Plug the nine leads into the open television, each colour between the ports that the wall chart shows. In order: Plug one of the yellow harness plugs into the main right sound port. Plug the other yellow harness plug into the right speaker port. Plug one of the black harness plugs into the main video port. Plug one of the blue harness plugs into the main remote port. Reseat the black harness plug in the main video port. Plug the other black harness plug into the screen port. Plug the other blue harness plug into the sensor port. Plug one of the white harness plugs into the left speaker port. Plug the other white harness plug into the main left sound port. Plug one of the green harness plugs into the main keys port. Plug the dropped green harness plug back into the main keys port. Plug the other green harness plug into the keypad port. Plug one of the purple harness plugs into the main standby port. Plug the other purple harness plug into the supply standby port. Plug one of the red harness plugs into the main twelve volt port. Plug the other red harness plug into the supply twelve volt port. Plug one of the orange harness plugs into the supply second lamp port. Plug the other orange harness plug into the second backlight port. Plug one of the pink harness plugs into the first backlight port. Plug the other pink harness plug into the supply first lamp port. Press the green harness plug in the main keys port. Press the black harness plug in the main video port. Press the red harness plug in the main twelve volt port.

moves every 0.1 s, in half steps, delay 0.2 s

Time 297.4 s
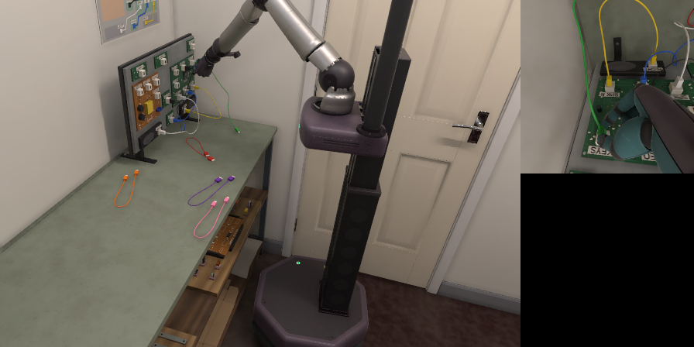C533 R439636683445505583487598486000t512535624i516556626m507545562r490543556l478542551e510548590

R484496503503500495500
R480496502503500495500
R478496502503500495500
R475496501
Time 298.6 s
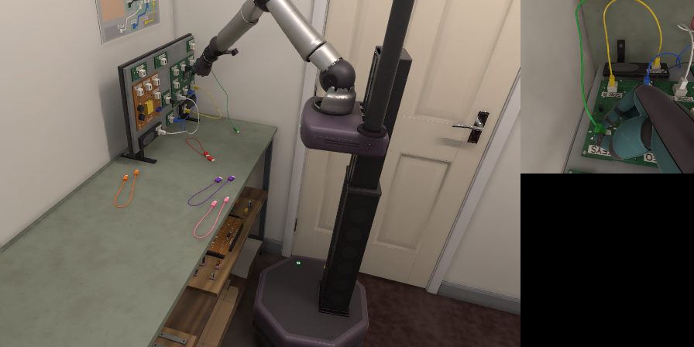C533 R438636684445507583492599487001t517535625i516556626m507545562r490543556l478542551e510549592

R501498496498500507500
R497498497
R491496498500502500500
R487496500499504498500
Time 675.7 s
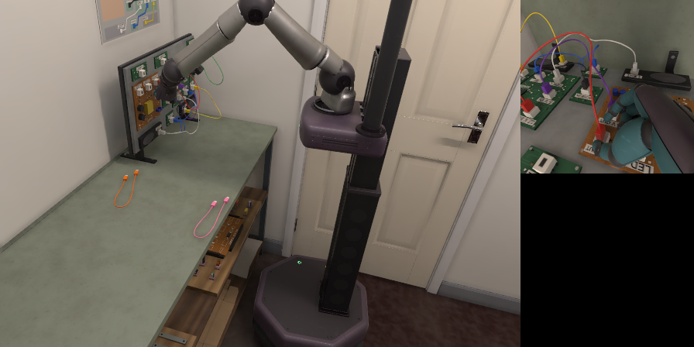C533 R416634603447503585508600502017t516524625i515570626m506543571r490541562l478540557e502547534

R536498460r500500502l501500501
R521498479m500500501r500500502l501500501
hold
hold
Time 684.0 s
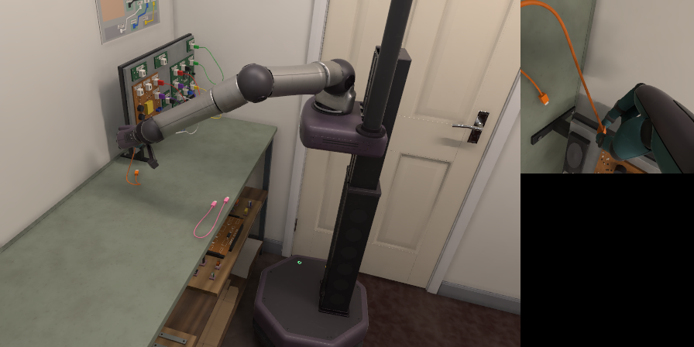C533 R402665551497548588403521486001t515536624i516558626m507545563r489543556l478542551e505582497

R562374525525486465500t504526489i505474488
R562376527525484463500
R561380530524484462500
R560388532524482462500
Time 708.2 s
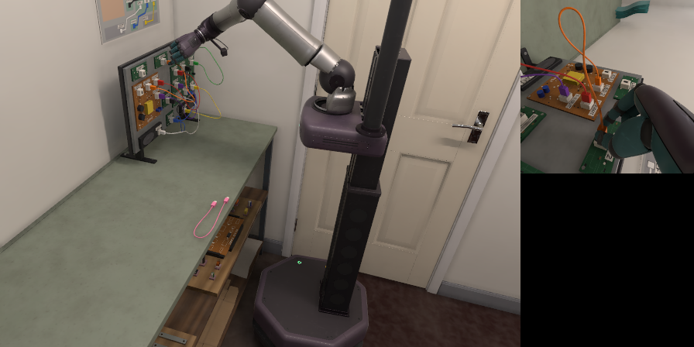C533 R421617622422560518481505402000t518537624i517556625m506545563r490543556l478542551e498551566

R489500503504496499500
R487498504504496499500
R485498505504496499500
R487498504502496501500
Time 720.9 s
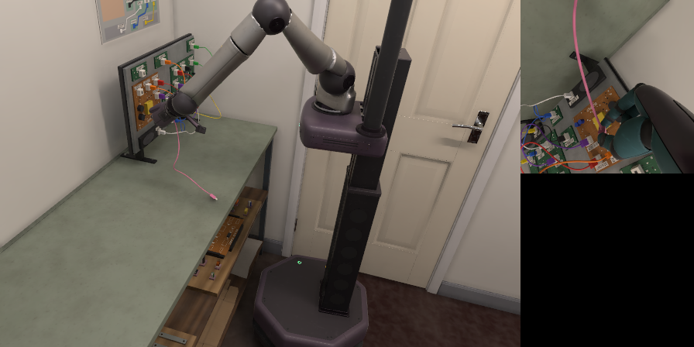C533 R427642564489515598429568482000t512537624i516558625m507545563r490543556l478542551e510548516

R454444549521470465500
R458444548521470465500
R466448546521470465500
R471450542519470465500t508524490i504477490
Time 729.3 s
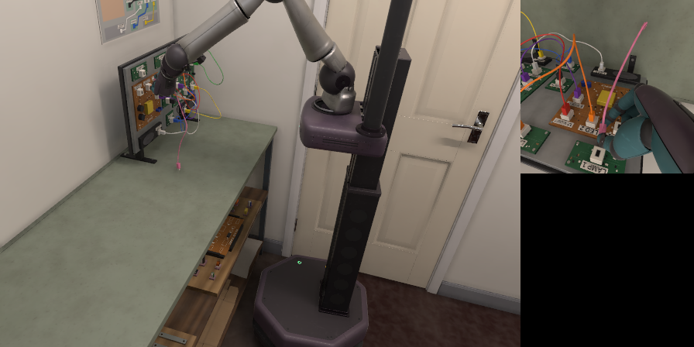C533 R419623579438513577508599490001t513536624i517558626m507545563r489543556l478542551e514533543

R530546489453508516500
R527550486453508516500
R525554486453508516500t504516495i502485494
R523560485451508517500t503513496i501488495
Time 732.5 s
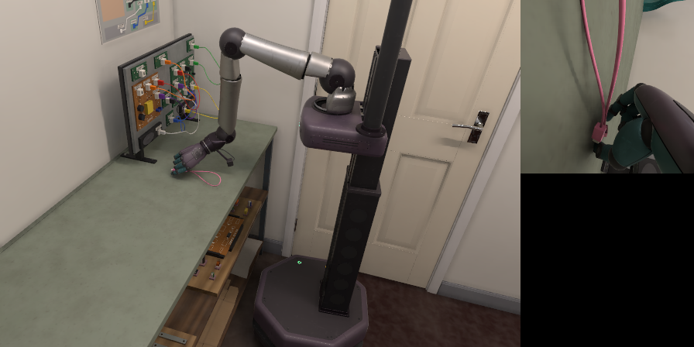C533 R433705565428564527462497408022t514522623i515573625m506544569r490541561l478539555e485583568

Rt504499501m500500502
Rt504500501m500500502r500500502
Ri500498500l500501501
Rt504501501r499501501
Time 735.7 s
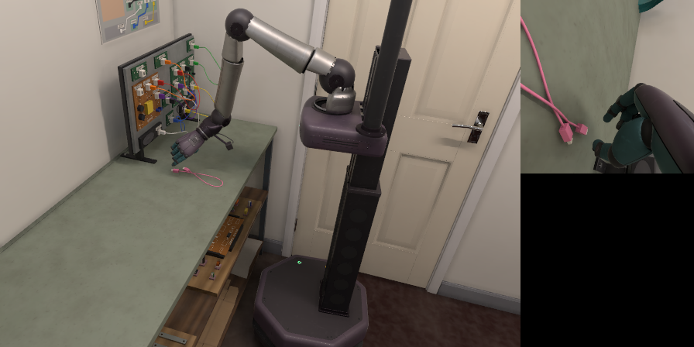C533 R434695564440577523461497408017t516525624i515569626m506543574r490540566l479539559e489568569

hold
hold
hold
hold
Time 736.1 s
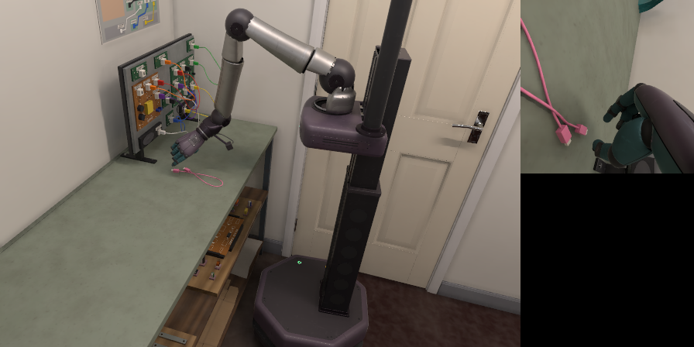C533 R434695564440577523461497408017t516525624i515569626m506543574r490540566l479539559e489568569

R503508503502490508500t499501500i500498500
R506518505502478514500t500505499i501493498m500500499r500500499l500500499
R506528507504470520500t499500500i500498500m500500501r499500500l500499500
R507530508504468522500t500504499i500495499m499500500r500500499
R506530507504468522500t501507499i501493499m500500497r500500497l501500498
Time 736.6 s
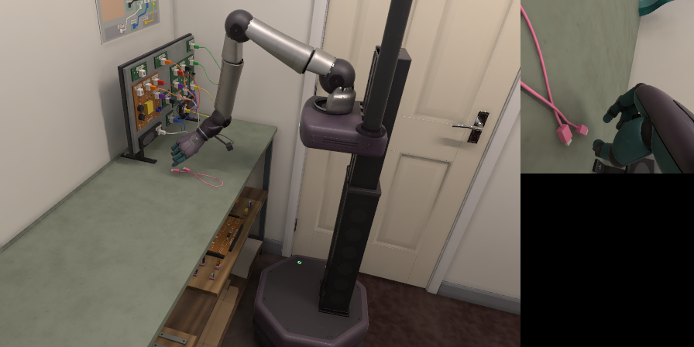C533 R434696564435574519467496406012t515527624i516565625m506543574r490540566l478539559e488572571

R506530507504468522500t500500501i500501500m500501500r500500501l501500500
R506532505m500500501r500500501
R505532503t499501501i499499501l500500502
R502524501t500505500i500497501
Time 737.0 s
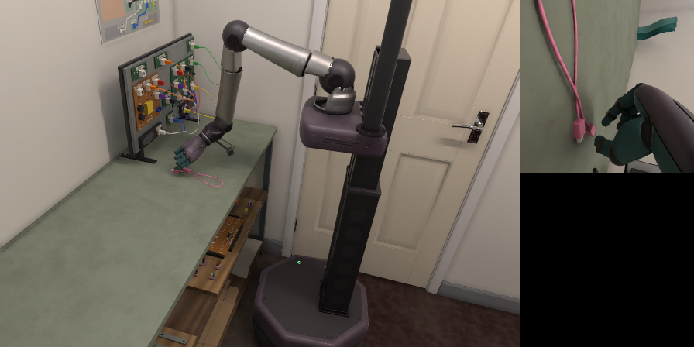C533 R434701565425565509485496401008t515530624i516563625m506544573r490540565l479539558e487581574

R502514501501498502500t500506500i500496500
Rt500506500i500494500
R502502499t501505500i500494500
R502502499t501506500
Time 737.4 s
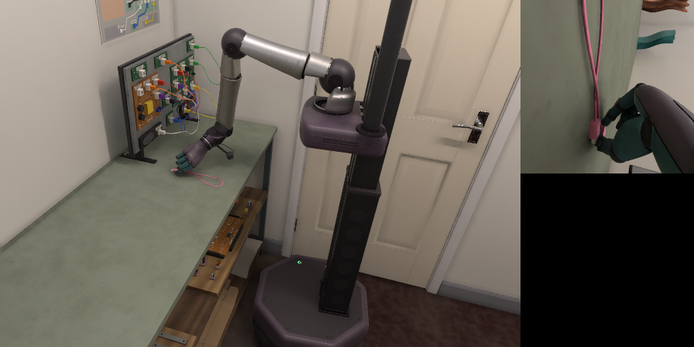C533 R434705565423563506488496401005t514533625i516561626m506543574r490540566l479539560e486584575

Rt502504499i501496499
Rt502508497i501492497m500500498r500500498l500500498
R502500499t502513495i502488495m500500497r500500497l501500497
R502494501i502487495
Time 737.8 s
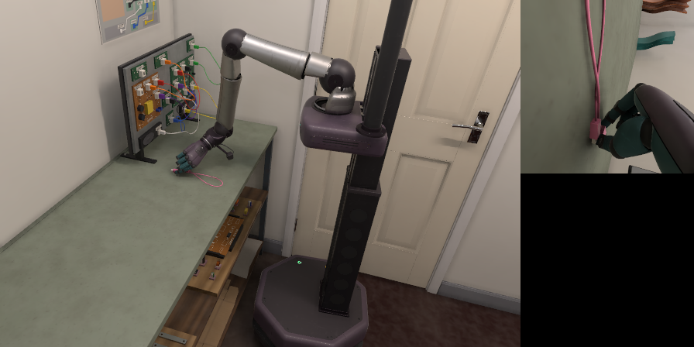C533 R434705565423563506489496401002t514534625i516559626m506543574r490540566l479539560e486585575

R502484501t502513496i502486495m500500497r500500497l501501497
R502470501t502511497i502488496m500500497r500500497
R502460499t501507498i501492498m500500497l500500498
R502466499t501506498i501494498m500500497r500500497l500500498
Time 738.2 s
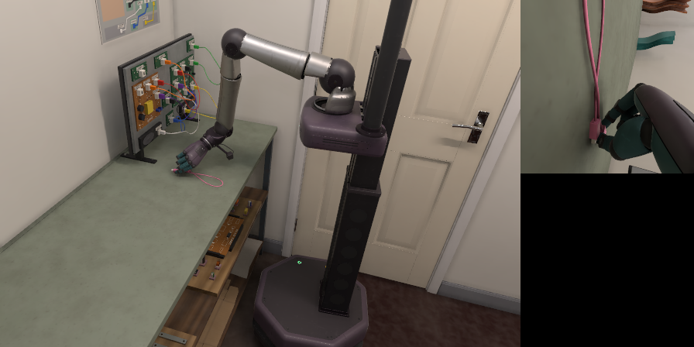C533 R434704565423563506489496401001t514535624i516558626m506544571r490540562l479540556e486583575

Rm500500497r500501498
Rl500501499
hold
hold
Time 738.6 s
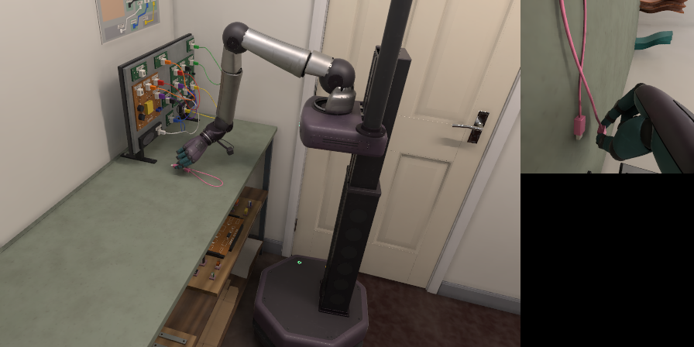C533 R434699565423563506489496401001t514535624i516558626m506544567r490541559l479540554e487579574

R497472505t502511497i502490497r499501499
R490448509506500500500t502514496i502487496m500501498l500501499
R483424513519500501500r500501498l500501498
R481416512532500501500m500500497r500501498
R479416513542502500500m500500498r500501498
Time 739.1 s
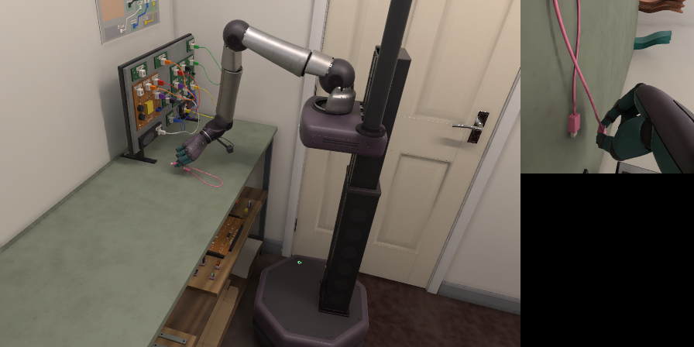C533 R433694566423563507489498401001t514535624i516558626m506544566r490542559l478541553e488573573

R479418513546502501500
R479422513548502500500
R479426515548502500500
R479428515548502500500t502516495i503484494l500500499
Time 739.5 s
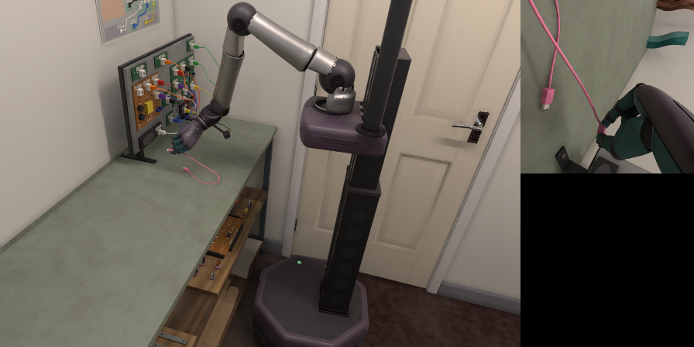C533 R430681568423560521488520403001t514535624i516558626m506545563r490543557l478541552e493558562

R479430515548502500500t502514496i502486495m500500499r500501499
R479430515548502500500t502513496
R479432513548504500500t502514495i502485494
R479432513548504500500t502513496i502486495
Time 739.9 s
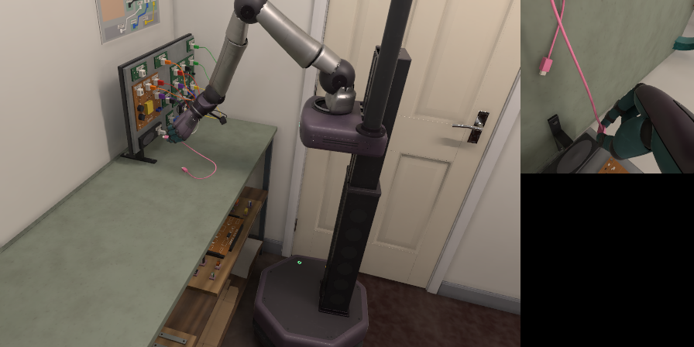C533 R426670571423552537488545411001t514536624i516558626m506545563r490543556l478541551e499548551

R479432515548504500500
R479432515548504498500t503516495i503485494
R479430515548506498500t502515495i502486495
R479430515548506498500t503517494i503483493
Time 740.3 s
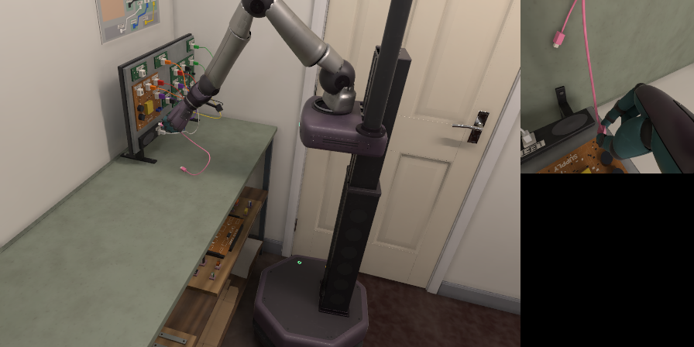C533 R422659574424540551486567427001t514535624i516558626m506545563r490543556l478541551e505543539

R479428515548508498500t503520493i503481492
R478426517547508496500t503523491i504478490
R478424517547510496500t504525490i505476489
R479422519546512495500t504528488i505474487
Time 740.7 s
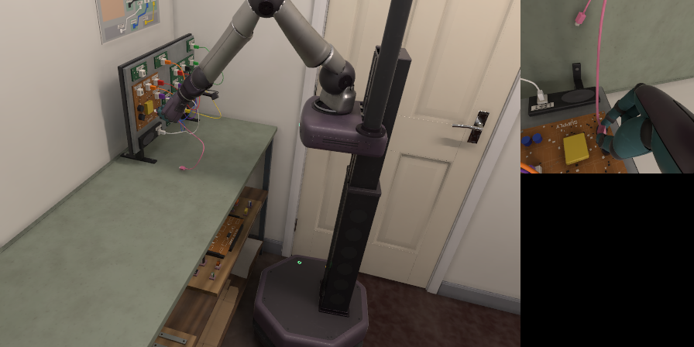C533 R418647576426526562486584447001t514535624i516557625m506545563r490543556l478541551e509542527

R480422516546514495500t504525490i504476489
R482422516541514492500t504523491i504478491
R488426514537516491500t505525490i505477489
R495430510532516488500t505527488i505474487
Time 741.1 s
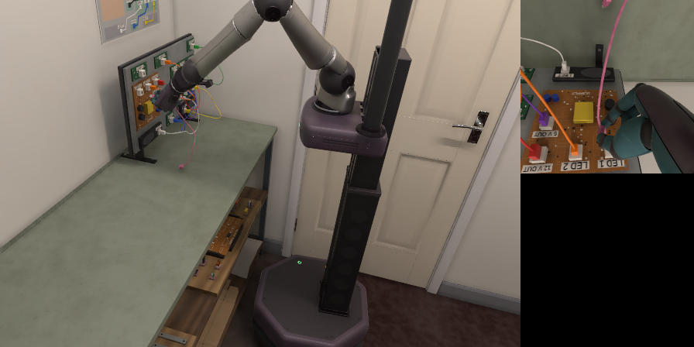C533 R415634580431511571486595471000t513536624i516557625m506545562r490543556l478541551e512543520

R500436506525516486500t504520493i504480492
R507446502518514484500t503513496i502488496
R508458500512512484500
R501472502507508488500i497487495
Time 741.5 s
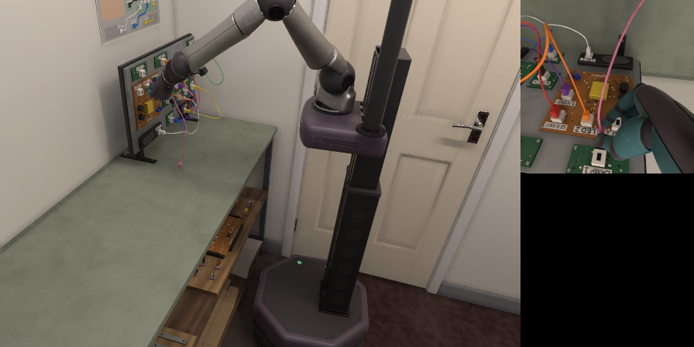C533 R414623581437503578491599489000t513536624i520557626m506545562r490543556l478541551e514540522

R490482503503504491500t505513496
R489492503
R493496504
hold
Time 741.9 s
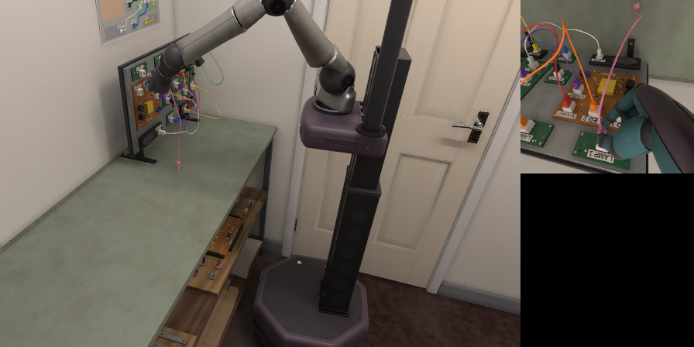C533 R413618581441504581498600493001t515535625i516558626m506545562r490543556l478541551e513539525

Rt501513495i502487495
hold
hold
hold
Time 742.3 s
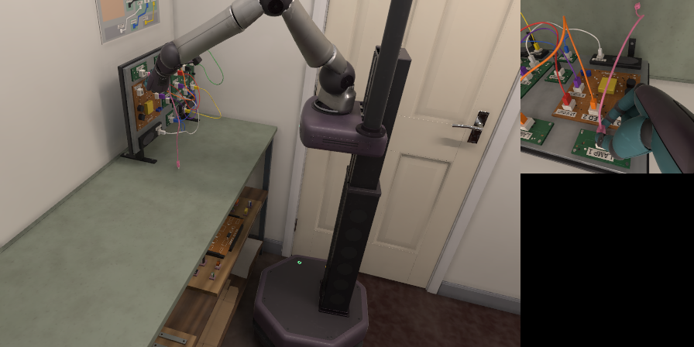C533 R412618581441505581499600494001t516535624i516558626m506545562r490543556l478541551e513540525

hold
R497500503507500494500
R493500504511498488500
R491500505
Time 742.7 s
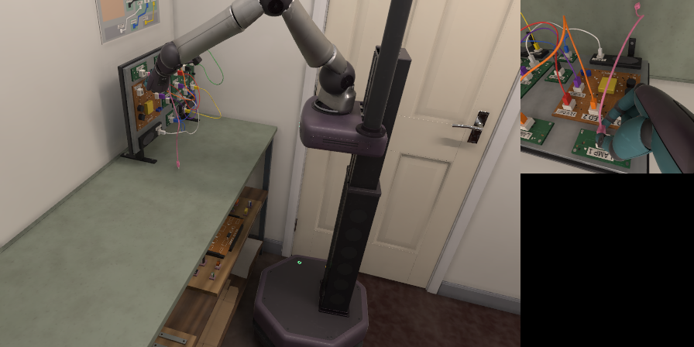C533 R412618581441504581499600494001t515535624i516558626m506545562r490543556l478541551e512540525

R491500505507498494500
R493498504t500513496
R495498504
R493498506501500498500
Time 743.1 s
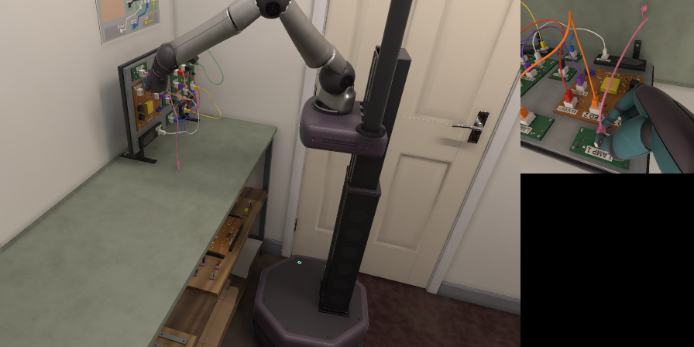C533 R410619582441503580504600499001t515535624i516558626m506545562r490543556l478541551e510542525

R492498507501500496500
R490498507503500495500t501516495i503485494
R490496509503498495500t501519494i503482493
R488498510503498495500t501521492i504480491
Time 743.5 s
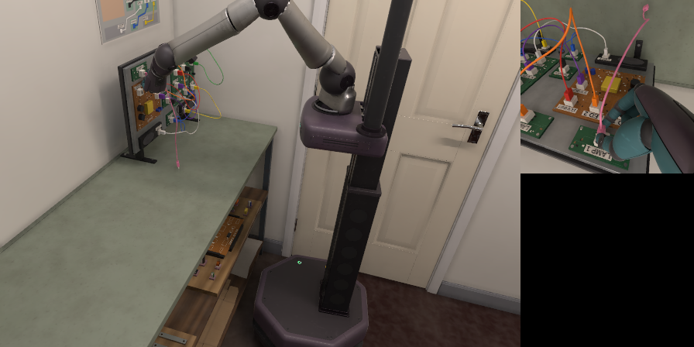C533 R410619582441504581506600499001t515535624i516557625m506545562r490543556l478541551e509542526

R486498510501498496500t501524491i504477490
R488498508501500496500t501526489i504475488
Rt499527488i501474487
hold
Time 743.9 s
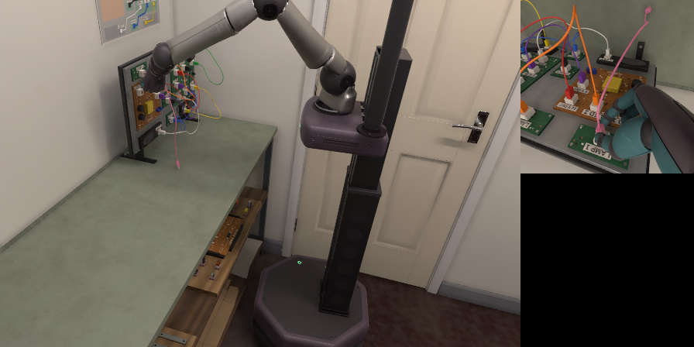C533 R409618582440505580508600501001t517535624i519557625m506545562r490543556l478541551e508543527

Rt500527489
hold
hold
R492498509500498500500
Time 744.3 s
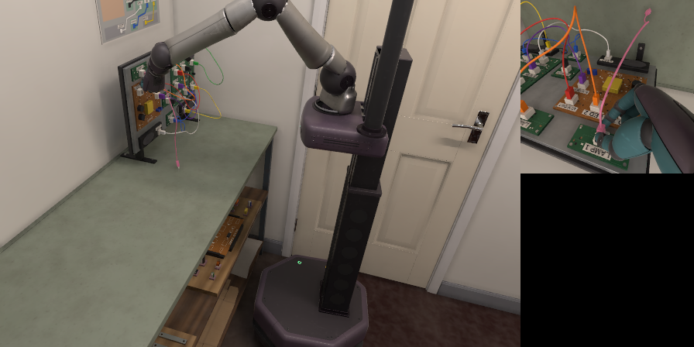C533 R409618582441505581510600501000t516536624i516557625m506545562r490543556l478541551e508543528

R490498509500496500500
hold
R488498510
R490500507
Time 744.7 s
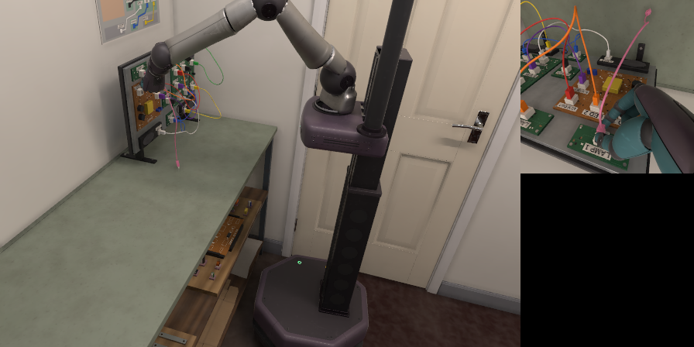C533 R408618582440505580510600501000t516536624i516557625m506545562r490543556l478541551e508543528

hold
R490498507
R488498510
hold
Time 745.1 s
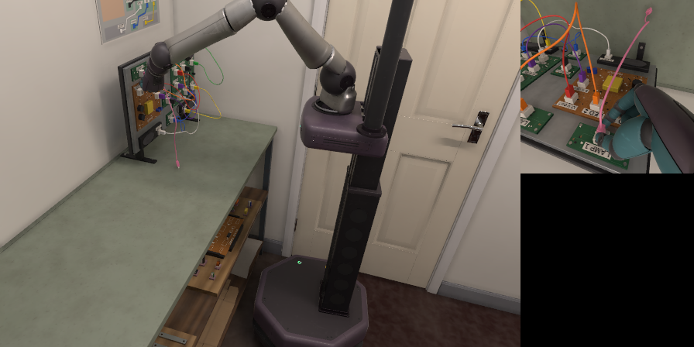C533 R408618582440505580510600501000t516536624i516557625m506545562r490543556l478541551e508543528

Rt499527489
hold
hold
R497498505
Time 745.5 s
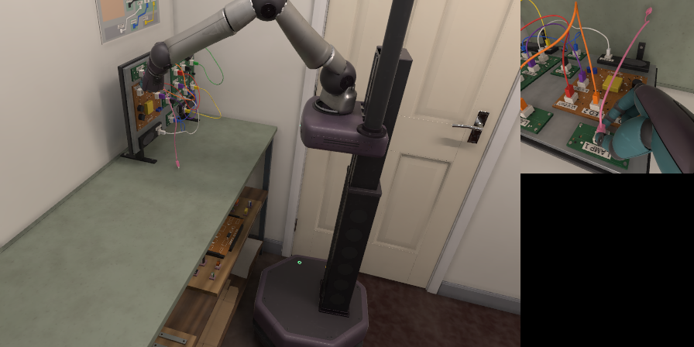C533 R408618582440505580510600501000t516536624i516557625m506545562r490543556l478541551e507544528

R502498501
R504498501
Rt499521492i503480491
R501498504t500507498i501493498
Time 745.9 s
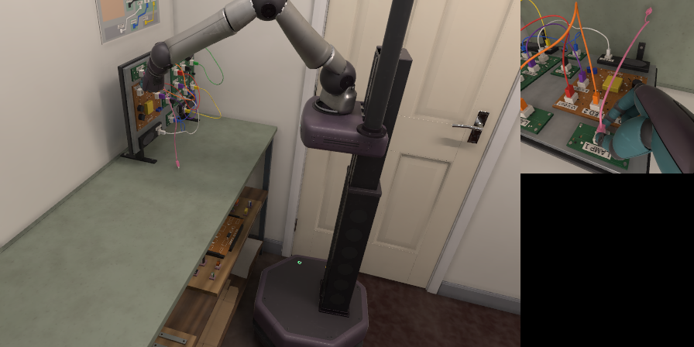C533 R408618582440505580510600501000t515536624i516557625m506545562r490543556l478541551e508543528

R499498504t500499500i499501500
Rt500497500i498503500
Rt500495500i499504500
Rt500491499i499508499m500499505r500498503l501499504
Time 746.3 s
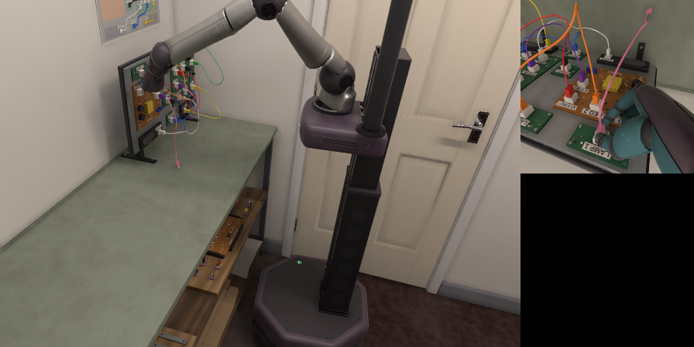C533 R408618582440505580510600501003t516534625i516559626m506545562r490543556l478541551e508543528

R504498501t500493500m500499504r500496505l500499503
R509498495t499496500i499504500m500499508r500499505l501498506
R516498489m500500504r500499503l500499503
R526498476r500500502
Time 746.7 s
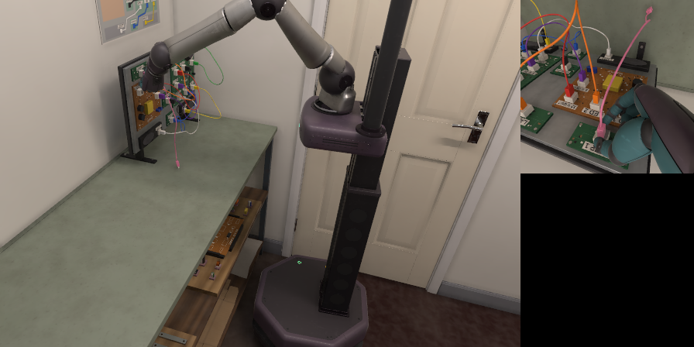C533 R407618583440505580510600501014t515526624i515567625m506544566r490540559l478540554e508543528

R539496461m500500502r500500502l500500502
R550494450m500500502r500500502
R551494447m500500502r500500502
R539496461m500500502r500500502l501500502
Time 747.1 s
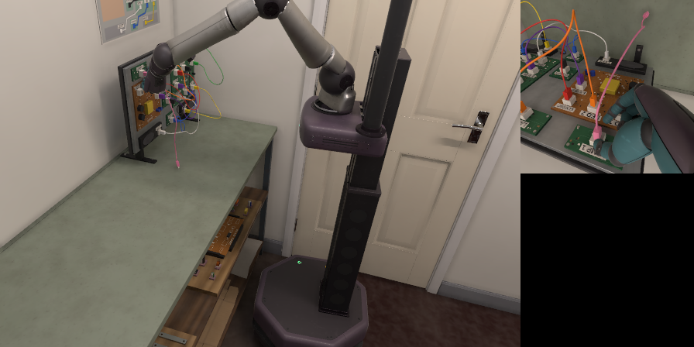C533 R411618578440505579510600501014t515526624i515567626m507543570r490541562l478539557e512540525

R523498480m500500502r500500502
Rm500500502r500500502
hold
hold
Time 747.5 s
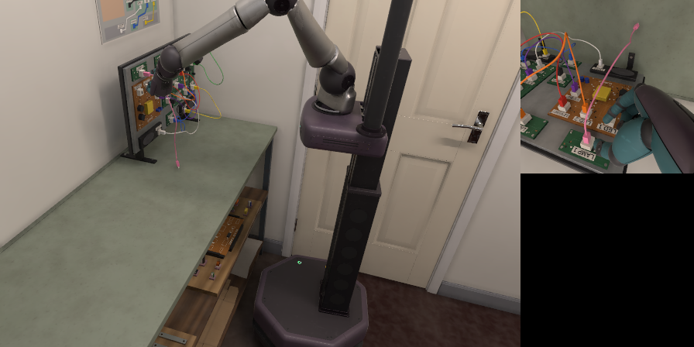C533 R417618572439505579510600501014t515526624i515567625m507543573r490541565l479539559e516538522

hold
Rm500500501
R504500501
R520510496497504503500
R538522493492508509500
R553530490486514517500
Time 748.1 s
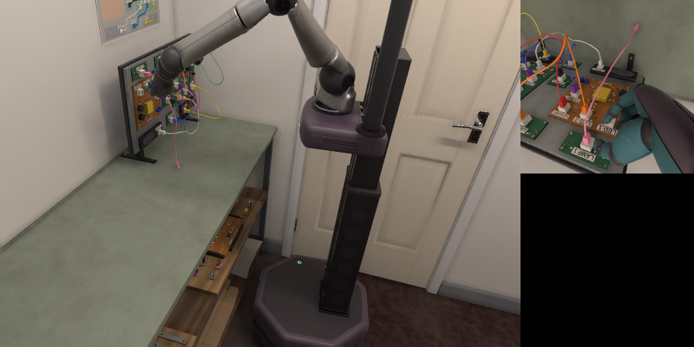C533 R417618572440505580510600501014t515526624i515567625m507543574r490541566l479539559e516538522

R558532491480520523500
R559534495475524528500
R556536498471526529500
R554536499469528530500
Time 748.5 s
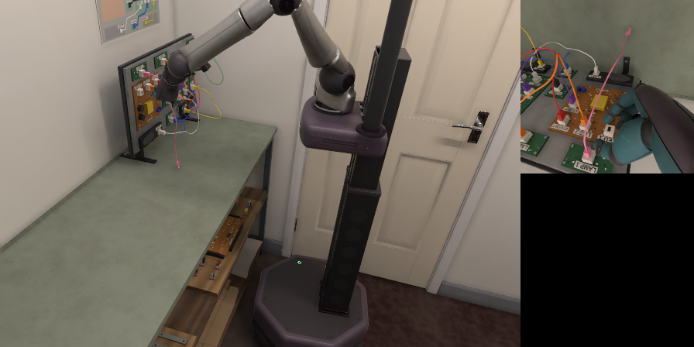C533 R425623570446506584500600493014t515526624i515567625m507543574r490541566l479539559e520537518

R549536498469528530500
R548536500471528529500
R544536501471528528500
R542536502471528528500
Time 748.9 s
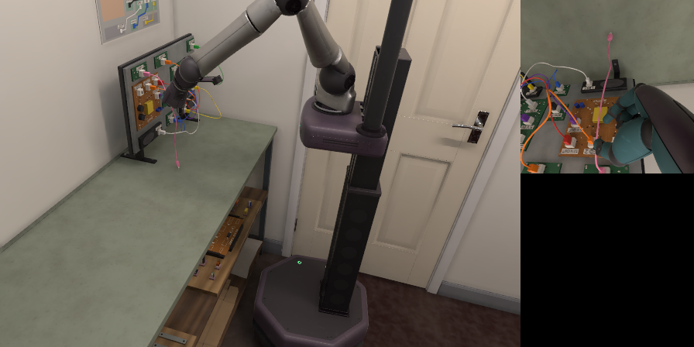C533 R434629570457512590481596478014t515526624i515567625m507543574r490541566l479539559e523537514

R540534503471530528500
R540534501470530526500
R538534501468530526500
R534534502468530526500
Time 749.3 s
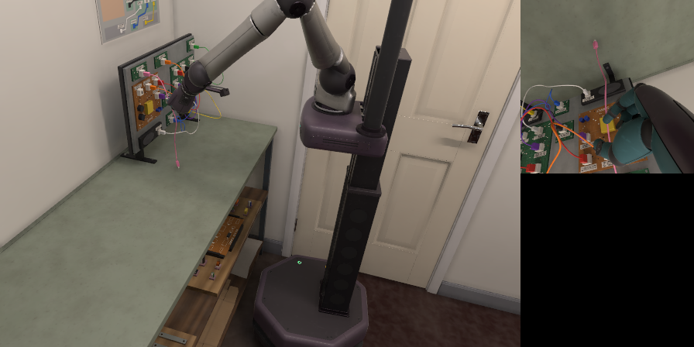C533 R441635570470521593463587468014t515526624i515567625m507543574r490541566l479539559e525538510

R532534503470530526500
R532534503470530526500
R530534502470530524500
R528534502470532524500
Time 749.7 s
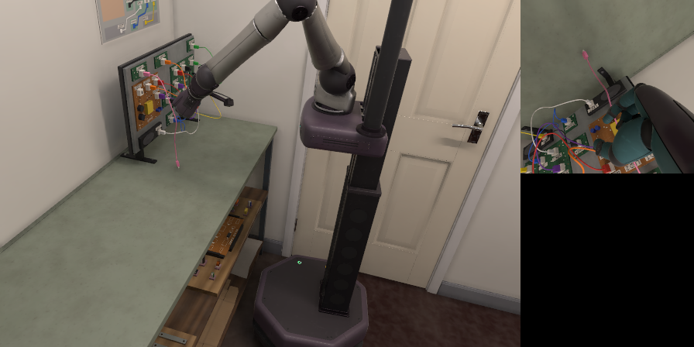C533 R446642570481534592445574462014t515526624i515567625m507543574r490541566l479539559e526540507

R526532503470532524500
R524532503470532524500
R524532503470532524500
R522532504469532522500
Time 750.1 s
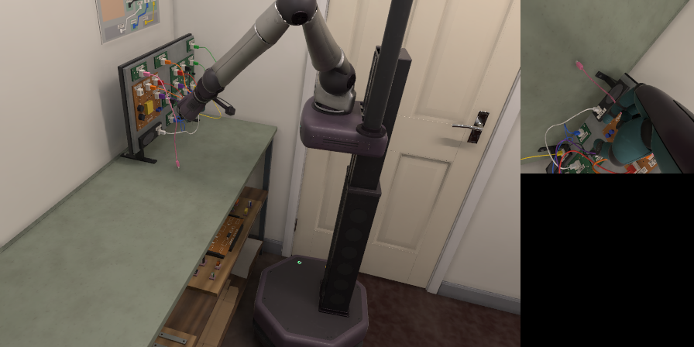C533 R451648570492547588429559462014t515526624i515567625m507543574r490541566l479539559e525541505

R520532504469532522500
R518532505469532522500
R516532504469532522500
R516530504468532520500
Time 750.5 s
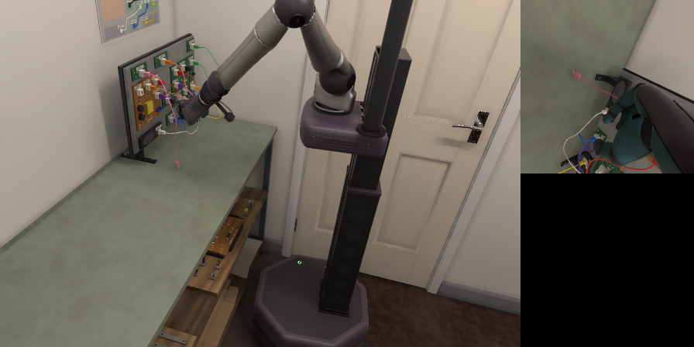C533 R454654570500561579416543467014t515526624i515567625m507543574r490541566l479539559e523543506

R514530504466532520500
R512530505466534520500
R510530505468534520500
R510530505468534520500
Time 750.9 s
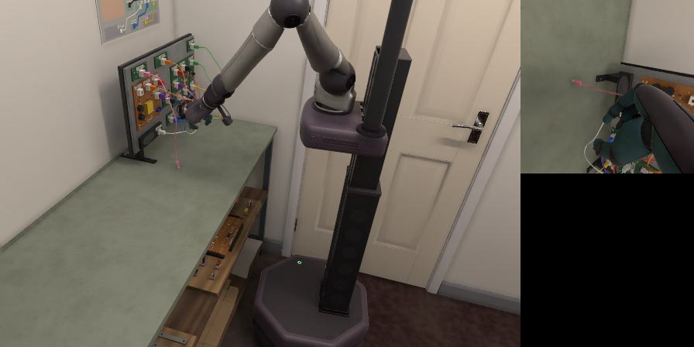C533 R456659569506575566407528477014t515526624i515567625m507543574r490541566l479539559e520543509

R508528506468534518500
R506528507468534518500
R505526509468534518500
R504526507468534518500
